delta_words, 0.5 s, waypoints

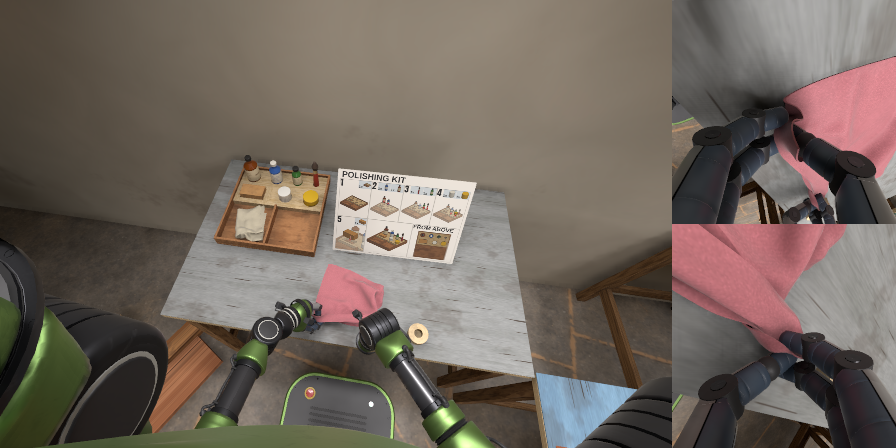R 146 953 212, 42 83 36, 67 -55 49, 0, tips 0 2 143, 12 5 147, -12 -3 144. L -57 953 244, 38 91 13, 45 -31 84, 0, tips 0 2 144, 12 -5 146, -12 -1 147. Base. Camera 977, 0 85 53, 100 0 0

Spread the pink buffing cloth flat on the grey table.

R right 1 up 5 tipaway 0 open 31t500469502i500521499m500525502 L up 6 away 1 tipaway 0 open 33t500526502i500479500m500475499 B500500500
